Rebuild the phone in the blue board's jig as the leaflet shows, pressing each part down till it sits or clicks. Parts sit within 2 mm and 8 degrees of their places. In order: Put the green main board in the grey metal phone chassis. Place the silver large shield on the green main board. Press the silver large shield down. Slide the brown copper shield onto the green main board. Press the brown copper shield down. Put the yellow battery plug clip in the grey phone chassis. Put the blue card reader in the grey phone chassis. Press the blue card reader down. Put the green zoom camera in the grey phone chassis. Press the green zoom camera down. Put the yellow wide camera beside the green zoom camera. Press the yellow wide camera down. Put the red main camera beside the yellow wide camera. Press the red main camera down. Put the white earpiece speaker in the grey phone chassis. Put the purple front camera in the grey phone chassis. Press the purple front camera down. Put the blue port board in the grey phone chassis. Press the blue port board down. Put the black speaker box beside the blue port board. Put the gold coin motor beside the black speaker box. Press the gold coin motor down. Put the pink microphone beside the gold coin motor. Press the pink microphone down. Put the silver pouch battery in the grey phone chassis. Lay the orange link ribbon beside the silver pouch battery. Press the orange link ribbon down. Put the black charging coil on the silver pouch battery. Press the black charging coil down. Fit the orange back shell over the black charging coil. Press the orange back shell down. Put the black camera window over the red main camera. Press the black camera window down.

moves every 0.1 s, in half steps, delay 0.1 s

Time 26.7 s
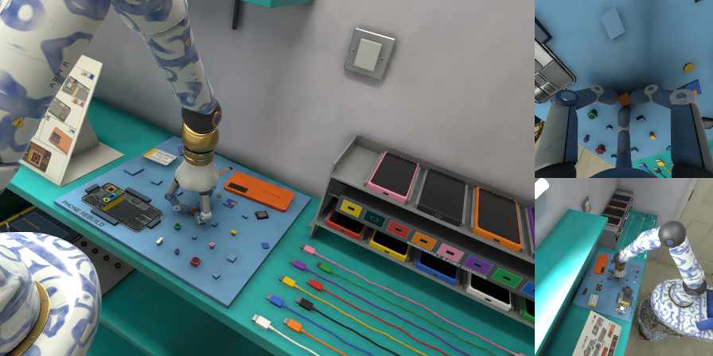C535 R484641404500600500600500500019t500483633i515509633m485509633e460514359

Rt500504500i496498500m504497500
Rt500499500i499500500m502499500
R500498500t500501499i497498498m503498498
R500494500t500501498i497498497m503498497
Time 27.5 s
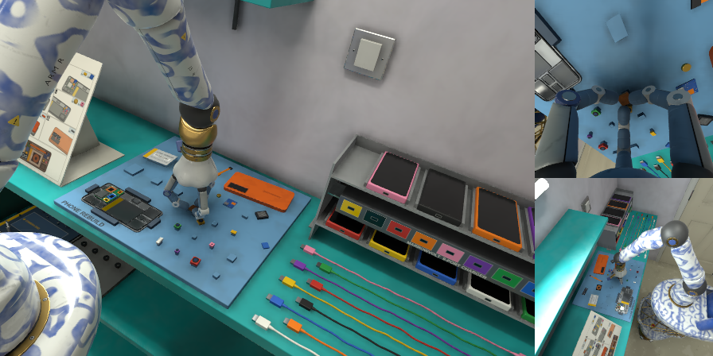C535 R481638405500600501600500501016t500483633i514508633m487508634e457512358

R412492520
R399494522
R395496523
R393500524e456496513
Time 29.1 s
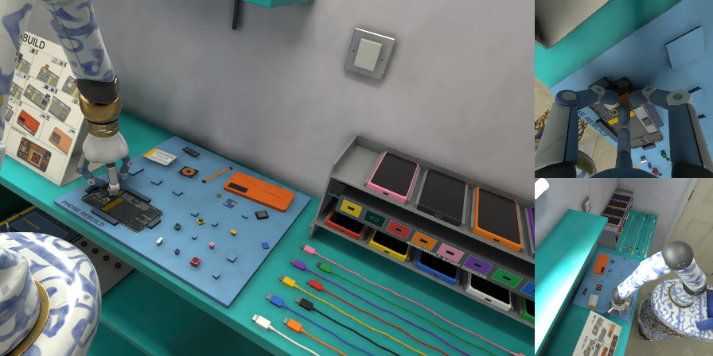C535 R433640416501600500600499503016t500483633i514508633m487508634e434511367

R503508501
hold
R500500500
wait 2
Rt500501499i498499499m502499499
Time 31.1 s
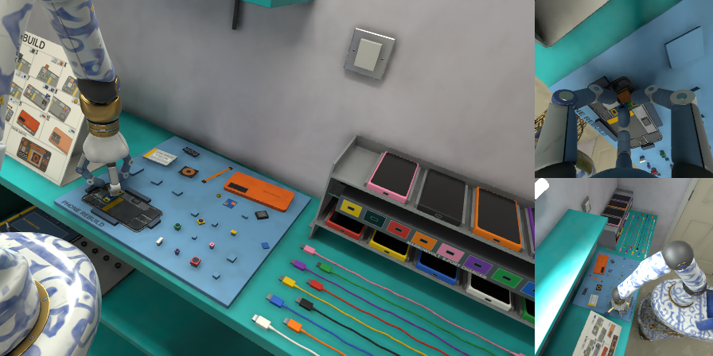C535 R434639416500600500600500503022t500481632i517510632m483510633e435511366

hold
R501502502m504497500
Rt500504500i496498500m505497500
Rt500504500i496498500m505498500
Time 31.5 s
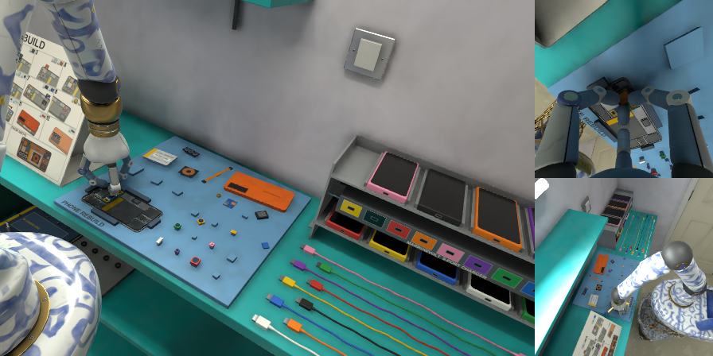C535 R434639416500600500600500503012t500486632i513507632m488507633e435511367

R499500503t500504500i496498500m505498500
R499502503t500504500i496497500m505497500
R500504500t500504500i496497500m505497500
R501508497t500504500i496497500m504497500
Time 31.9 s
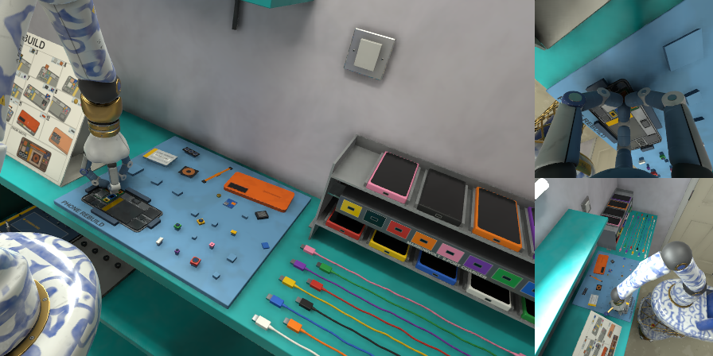C535 R434640416500600500600500503001t500491633i508504633m493504633e435512367

R500512500t500505500i495498500
R500510500t500502499i497499498m503498498
Rt500503498i496498497m504497497
Rm505497497
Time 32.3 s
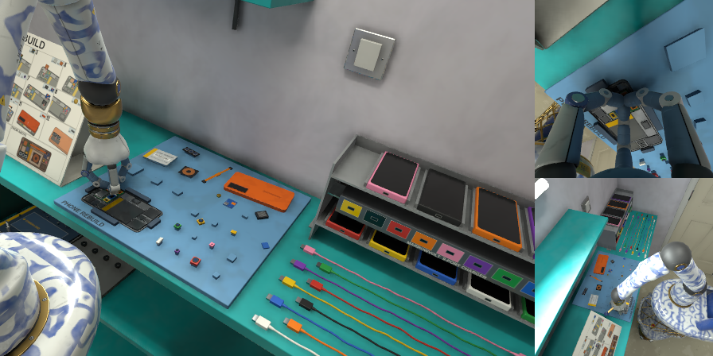C535 R434641416500600500600500503000t500492633i508504633m494504633e435512368

hold
R500506500
R500498500t500499499i499500498m501499498
R502490499t500493500i505504500m494503500
R514486496t500489501i509506500m489506500
R531486489t500490500i509506500
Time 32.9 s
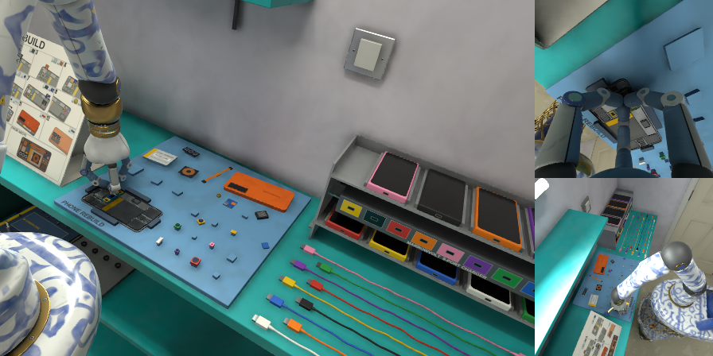C535 R435639416500600500600500503009t500486633i511506632m490506633e435511366

R562490480500496500500
R588492473i503502500m497502500
R602492465500494500500
R606492465500494500500
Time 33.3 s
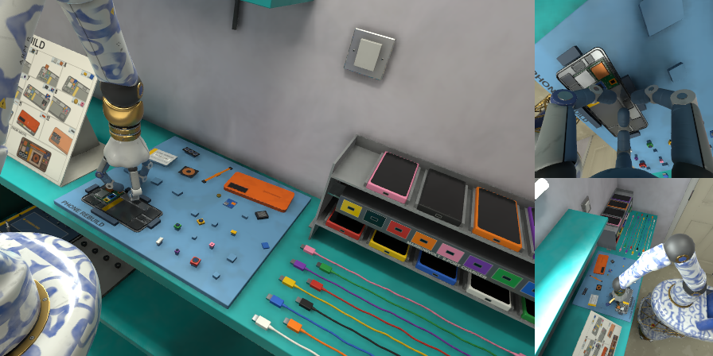C535 R451637411500600501600500506023t500480632i517510632m483510633e443509361

R606496465500494500500
R608498464500496500500
R608498464499494498500e555506475
R608498466499494498500
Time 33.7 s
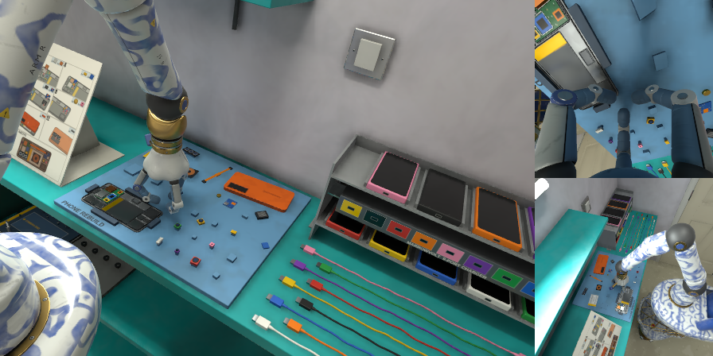C535 R474636403500600501599500510023t500480632i517510632m483510633e454509356

R608498466499494498500
R606500465
R605502466500496500500
R597504469500494500500
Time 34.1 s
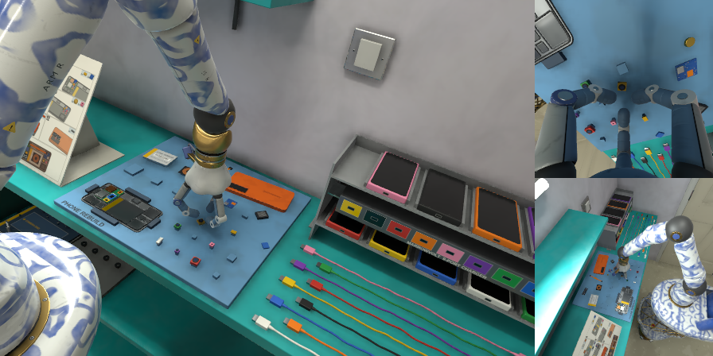C535 R496636395500600500599500514023t500480632i517510632m483510633e465512351

R574506474
R545506484
R520504494
hold
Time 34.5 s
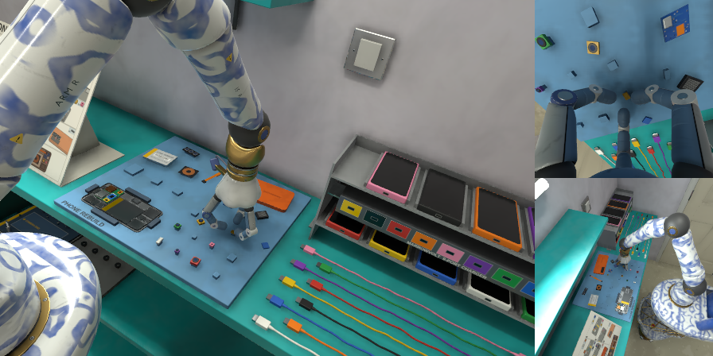C535 R507638392500600500599500516023t500480632i517510632m483510633e471515350

hold
hold
R500500500
Rt500503500i498499500m503499500
R500508500t500505500i496498500m505497500
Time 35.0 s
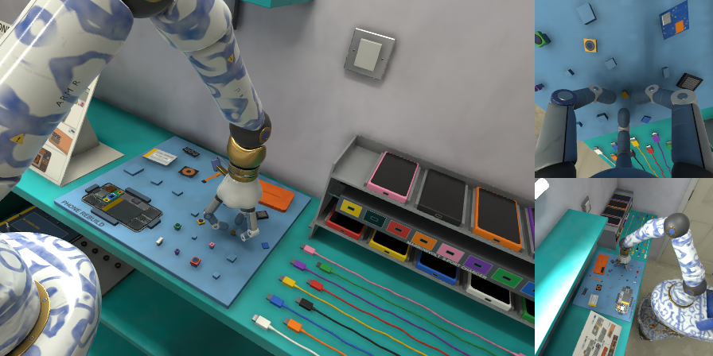C535 R507638391500600500599500516023t500480632i517510632m483510633e471515350

R500514500t500505500
R500514500t500504500i496497500m505497499
R500510500t500504500i496497500m505497499
R500506500t500504500i496497500
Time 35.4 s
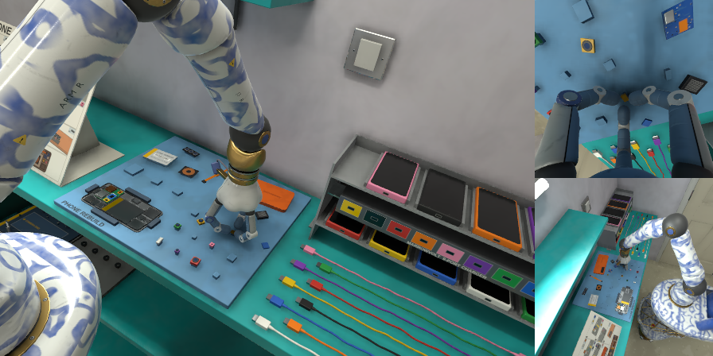C535 R507640391500600500599500516012t500486632i513508632m488507633e472516351

Rt500504500i496498500m504498500
Rt500504500i496498500m504498500
Rt500500499i498499499m501499499
Rt500501498i497498497m503498497
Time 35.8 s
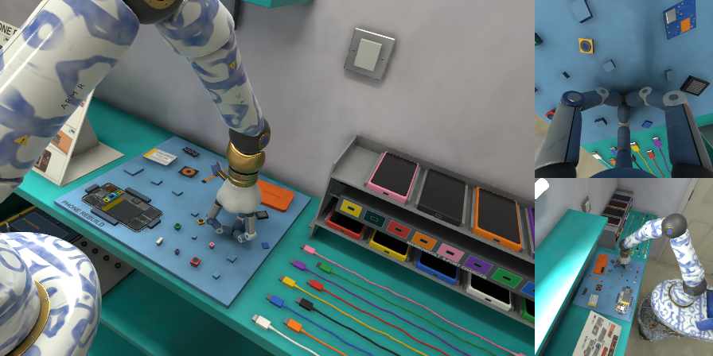C535 R508640392500600500599500516006t500489633i510506633m491505633e472516351

R500500500
R500492500i498499498m503499498
R497486499
R487486502
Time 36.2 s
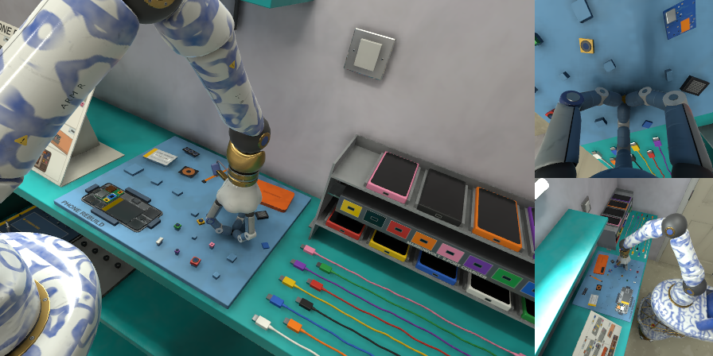C535 R507640392500600500599500516006t500488632i510506632m491505633e471515350

R470490506
R440490511500502500500
R413492517500506500500
R398494520500506500500
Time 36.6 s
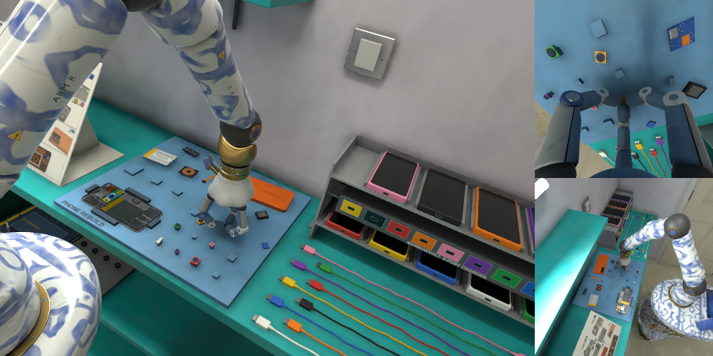C535 R499637393500600500599500515006t500488632i510506632m491505633e465512351

R394496521500506500500
R391498520498506501500
R392498519498506501500
R392500519501506502500
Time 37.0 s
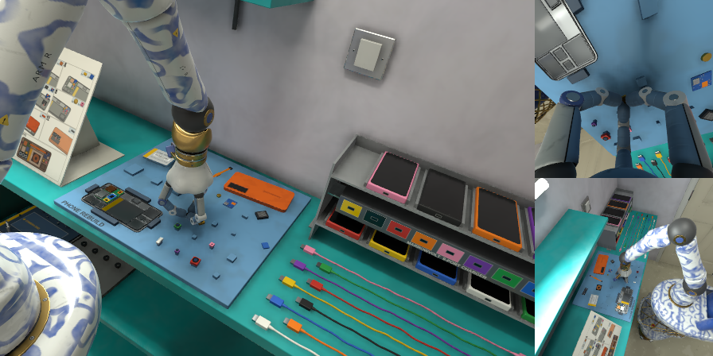C535 R476637398501600500599499510006t500488632i510506632m491505633e453508355

R394500521501506502500
R394502521499506503500e458496513
R394502521500506500500e460498515
R397504519500506500500e456500517
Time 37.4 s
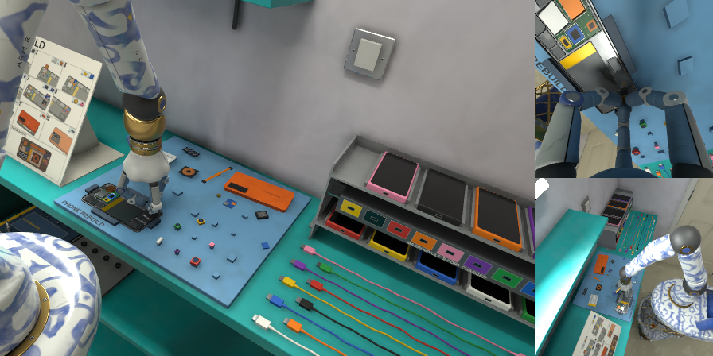C535 R453637402500600500600500505006t500488632i510506632m491505633e443507357

R404506519
R428508515501504502500
R455508508
R479504502
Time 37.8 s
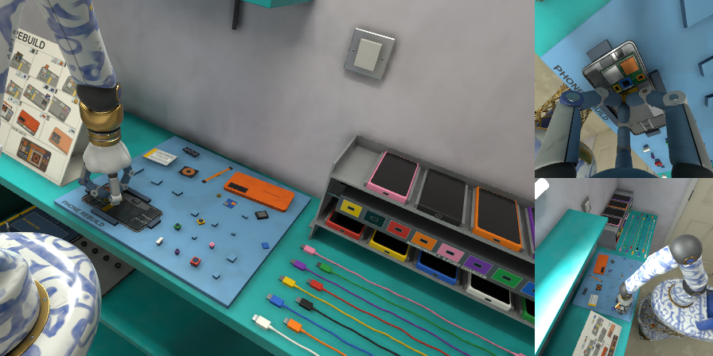C535 R436638406501600501600499502006t500488632i510506632m491505633e435507361

R494502502
hold
hold
R502504499
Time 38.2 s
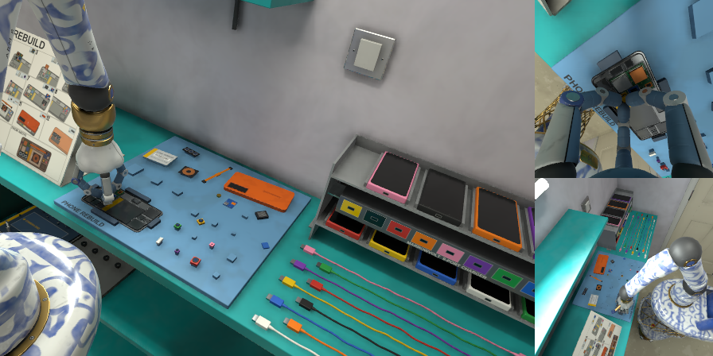C535 R434639406500600501600500502006t500488632i510506632m491505633e435508361

R502508499
R502510499498502501500
hold
R500502500500500500500
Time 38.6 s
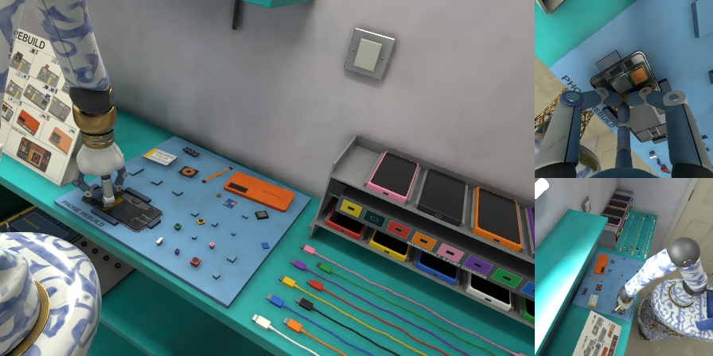C535 R434641406500600500600500501006t500488632i510506632m491505633e435509363

hold
hold
Rt500501500i499499500m502499499
Rt500501500i499500500m501500500
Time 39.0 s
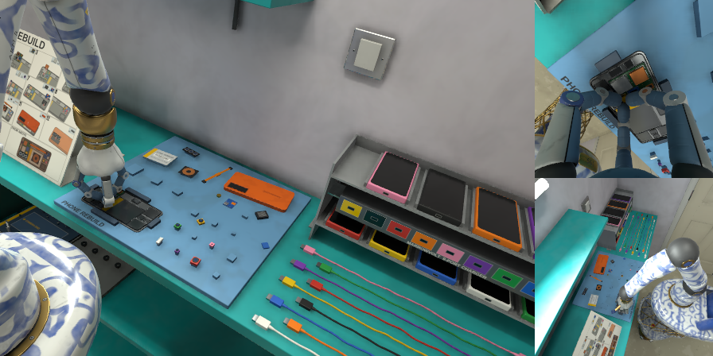C535 R434641406500600500600500502006t500488632i510506632m491505633e435509363

Rt500499500i501501500m499501500
Rt500498500i502501500m498501500
Rt500497500
Rt500498500i502501500m497502500
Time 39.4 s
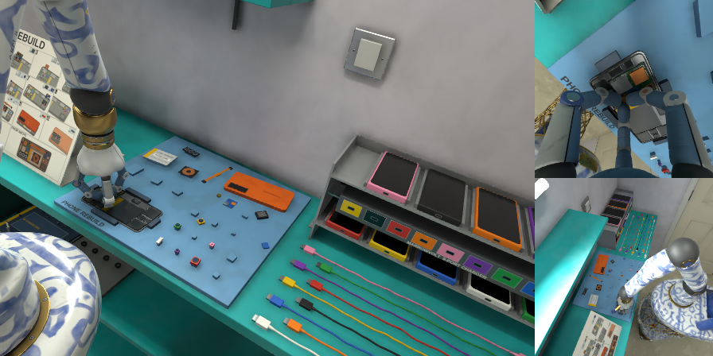C535 R434641406500600500600500502009t500487633i511506633m490506633e435509363

hold
hold
R500496500
R500490500
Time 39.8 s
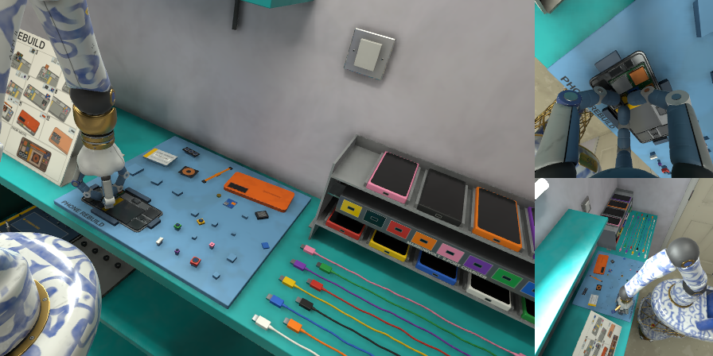C535 R434640406500600500600500502013t500485633i513507633m488507633e435508362

R500490500
hold
hold
hold
R501500502t500505500i495498500m504497500
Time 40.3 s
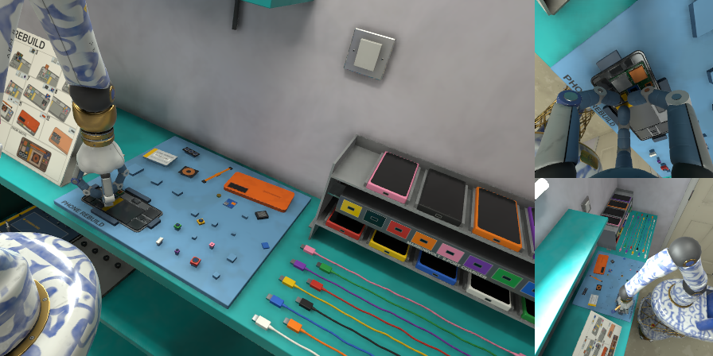C535 R434639406500600500600500502013t500485633i513507633m488507633e435508362

R501502504
Rt500505500i495498500m504497500
R501500502t500505500i495497500m505497500
R501500502t500505500i496497500m505498500
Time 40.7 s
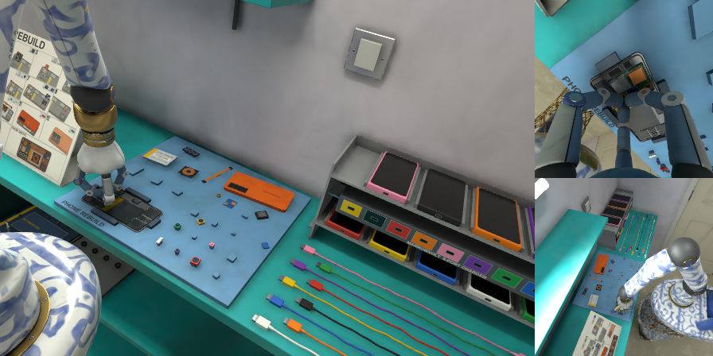C535 R434639407500600500600500502002t500491633i508505633m492504633e435508362

R500504500t500505500i496497500m505498500
R500510500t500503498i496497497m504498497
R500512500t500504497i495497496m505497496
R500510500
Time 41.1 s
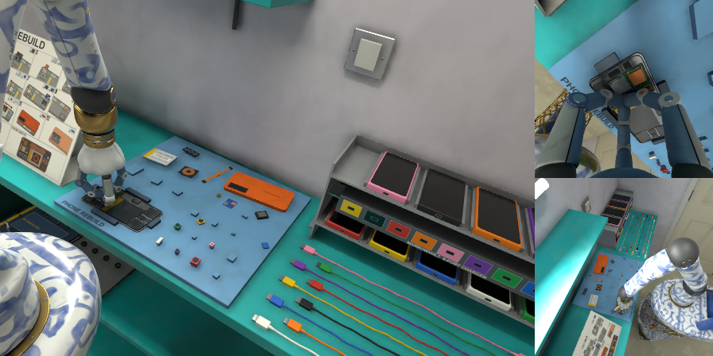C535 R434640407500600500600500502000t500493633i507504633m493504633e435509363

hold
R500508500
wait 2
R500498500t500499499i500499498m501500498
R502490499t500490500i508504500m493504500
R515486497500494500500t500485501i513507500m488507500
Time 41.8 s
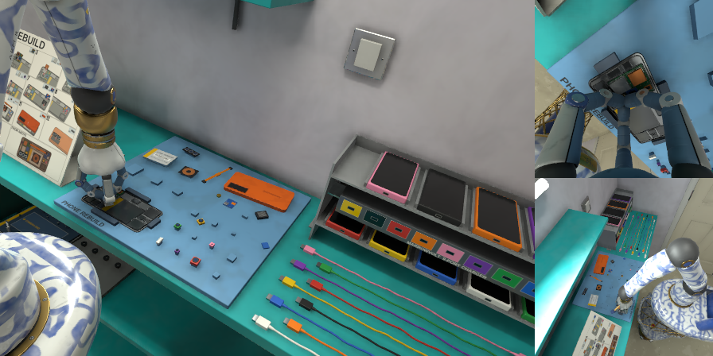C535 R434640407500600500600500502002t500490633i508505632m492505632e435508362

R533488492500486500500t500486500i512507500m488507500
R565492485500472500500
R592494479500460500500i504502500
R609494475500454500500
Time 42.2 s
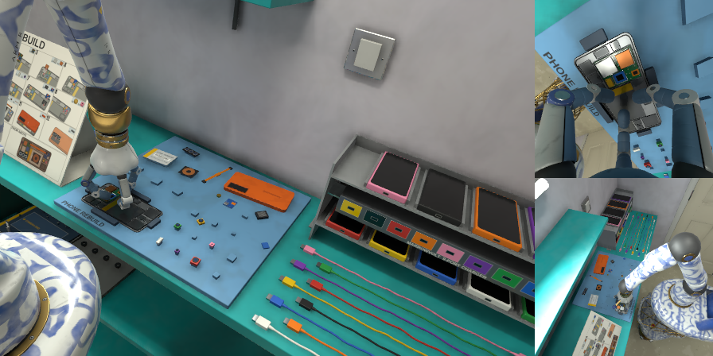C535 R447638404500600500598500520029t500477633i519511633m481511632e442507358

R613496475500452500500
R614498476499450498500
R614498476499450498500
R616498475499450498500
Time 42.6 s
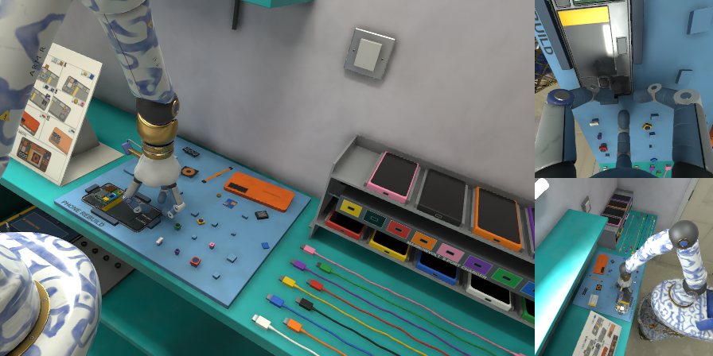C535 R471637399500600500585500553030t500476633i520512633m480511632e456508353

R616500475502452499500
R613502475500452500500
R613502475499450498500e567524467
R614502476499450498500
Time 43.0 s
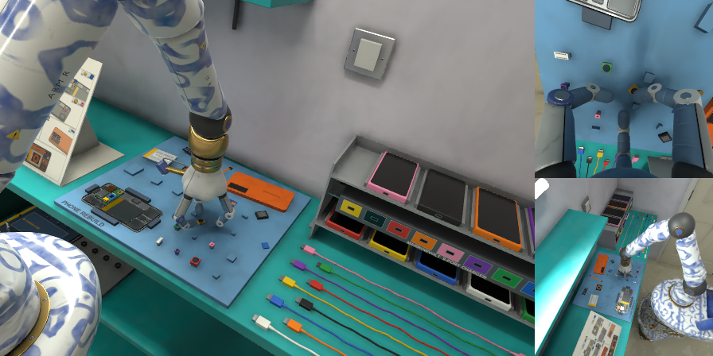C535 R495637393500600500561500579030t500476633i520512633m480511632e470512347

R614502476502450499500
R611504476502452499500
R604506476499456498500
R577508482499466498500
